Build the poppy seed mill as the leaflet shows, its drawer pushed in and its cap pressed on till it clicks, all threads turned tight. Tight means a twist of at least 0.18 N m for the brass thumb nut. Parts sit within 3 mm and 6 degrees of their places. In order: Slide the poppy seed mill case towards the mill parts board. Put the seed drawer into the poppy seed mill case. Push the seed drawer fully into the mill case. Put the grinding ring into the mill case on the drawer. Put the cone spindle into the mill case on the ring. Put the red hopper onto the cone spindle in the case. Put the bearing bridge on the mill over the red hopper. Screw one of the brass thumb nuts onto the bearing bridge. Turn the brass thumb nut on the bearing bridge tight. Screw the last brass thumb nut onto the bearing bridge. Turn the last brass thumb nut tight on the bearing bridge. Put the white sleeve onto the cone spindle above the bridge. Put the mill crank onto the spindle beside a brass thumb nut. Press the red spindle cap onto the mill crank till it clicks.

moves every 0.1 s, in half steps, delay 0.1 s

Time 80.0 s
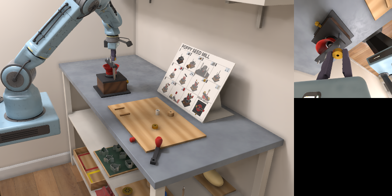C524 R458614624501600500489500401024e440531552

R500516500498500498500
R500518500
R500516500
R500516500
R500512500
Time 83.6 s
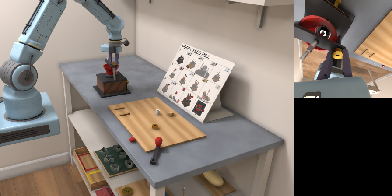C524 R461620626502600500587498452024e413523580

R501504496500530498500
R502504498
hold
R502504498498500498510
R502504498498500498509
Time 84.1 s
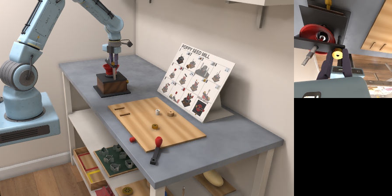C524 R461620625502600500575499434024e410523581

hold
hold
hold
R502500500500496500500
R506498497500490500500
R508498501500470500500
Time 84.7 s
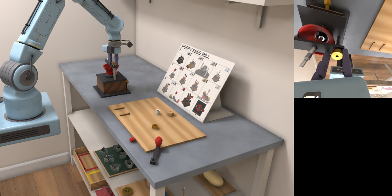C524 R461621625503600499576498435033e410523581

R507498505500438500500
R503500510500414500500
R502500514500400502500
R502502514498396502500
R500502514498394500500
